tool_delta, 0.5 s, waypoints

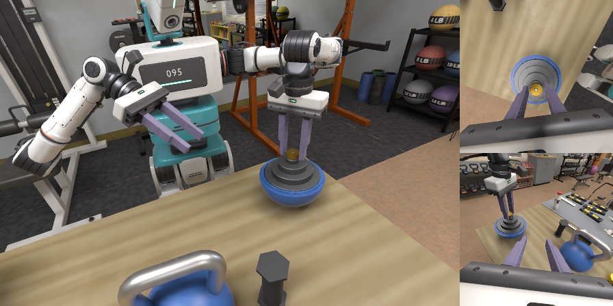R -113 270 470, 75 58 -33, -41 0 -91, 50. L 136 358 521, 0 100 0, -80 0 60, 42. Base. Camera 506, -5 55 83, 100 9 0

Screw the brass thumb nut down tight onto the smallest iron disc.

R500500500 L500500500500500378500 B500500500
